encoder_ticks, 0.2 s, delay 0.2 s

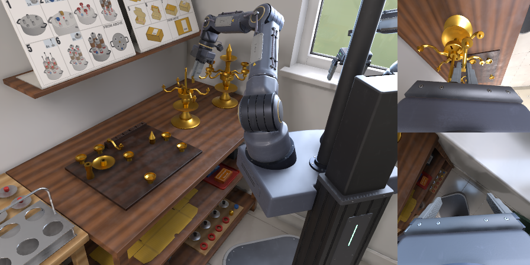R joints -9 -17 -5 130 -30 56 26, 307 -273 304, 26 -5 -97, -17 -99 0, 110. L joints -33 63 -65 64 13 77 97, 572 272 243, -13 36 -92, -94 -34 0, 11. Torso joints 540. Base. Camera -704 604 799, 81 -23 -54, -25 -97 3
1942,1857,1988,3532,1704,2683,2348,110,1670,2770,1304,2773,2194,2924,3154,11,540,0,0,2048

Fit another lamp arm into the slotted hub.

1942,1854,1988,3533,1705,2683,2347,110,1821,2873,1323,2536,2272,3063,3351,0,540,0,0,2048
